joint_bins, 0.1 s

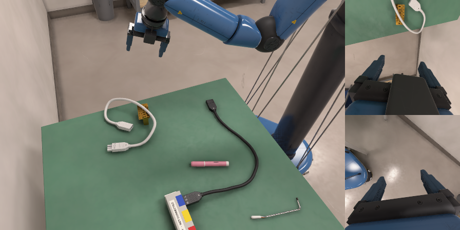R joints 24 7 97 15 -89 92, 520 -351 153, 34 13 -93, 86 -43 25, 94. L joints 2 22 97 16 -102 96, 607 175 266, 28 -26 -92, 96 8 27, 94. Torso joints 810. Base. Camera 492 868 741, 3 -66 -75, -100 -4 -1

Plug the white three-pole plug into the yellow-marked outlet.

128 128 128 128 128 128 255 128 128 128 128 128 128 255 128 128 131 127
